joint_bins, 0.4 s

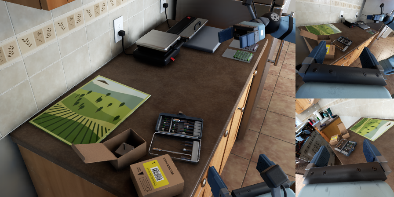R joints -35 7 36 133 -96 41 -43, 352 -453 265, 96 23 -14, 20 -95 -23, 94. L joints 24 6 -18 83 95 -74 108, 612 37 246, 0 -100 -7, -100 0 2, 94. Torso joints 551. Camera 865 305 661, -22 -77 -60, -96 27 0

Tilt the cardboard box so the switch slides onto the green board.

179 158 87 92 90 157 197 255 128 128 128 128 128 128 128 255 129
